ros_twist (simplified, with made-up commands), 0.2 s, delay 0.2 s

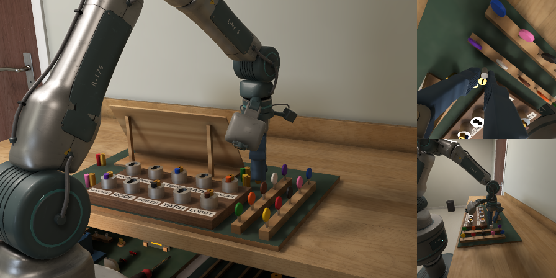R 571 77 58, 0 0 -100, -76 -65 0, 14. Camera -228 -723 498, 61 74 -30, 76 -65 -5

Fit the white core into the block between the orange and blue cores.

twist: {linear: {x: -0.034, y: 0.036, z: 0.042}, angular: {x: -0.01, y: -0.01, z: -0.74}}
gripper: {position: 0.000}
